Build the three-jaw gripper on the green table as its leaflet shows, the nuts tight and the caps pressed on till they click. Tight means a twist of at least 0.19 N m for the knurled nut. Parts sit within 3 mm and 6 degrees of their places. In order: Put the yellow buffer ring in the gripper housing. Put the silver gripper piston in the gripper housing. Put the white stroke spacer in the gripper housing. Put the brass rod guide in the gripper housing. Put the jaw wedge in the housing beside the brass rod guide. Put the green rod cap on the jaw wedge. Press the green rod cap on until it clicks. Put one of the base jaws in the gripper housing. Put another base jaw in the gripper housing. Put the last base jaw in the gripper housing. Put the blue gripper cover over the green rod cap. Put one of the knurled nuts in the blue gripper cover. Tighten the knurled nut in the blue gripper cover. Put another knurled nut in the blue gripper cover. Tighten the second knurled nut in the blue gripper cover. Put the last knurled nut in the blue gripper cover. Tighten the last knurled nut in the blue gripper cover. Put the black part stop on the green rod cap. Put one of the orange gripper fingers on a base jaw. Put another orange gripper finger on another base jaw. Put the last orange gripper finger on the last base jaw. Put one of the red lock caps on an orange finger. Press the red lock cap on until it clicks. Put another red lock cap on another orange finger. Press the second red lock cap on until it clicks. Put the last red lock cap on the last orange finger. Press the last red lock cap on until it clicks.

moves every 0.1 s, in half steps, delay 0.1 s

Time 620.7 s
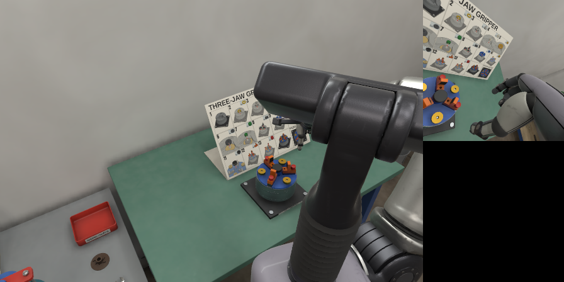C540 R561650419500600501526499596040t513503604i512576606m505537563r492534555e598574343

hold
hold
hold
hold
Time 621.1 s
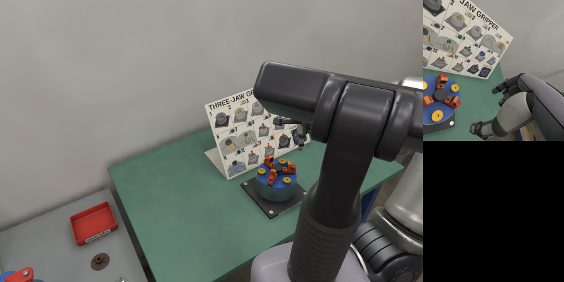C540 R561650419500600501526499597040t513503604i512576606m505537563r492534555e598574342

hold
hold
hold
hold
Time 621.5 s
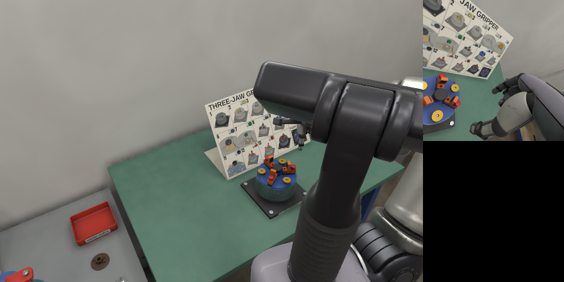C540 R561650419500600501526499597040t513503604i512576606m505537563r492534555e598574343

done
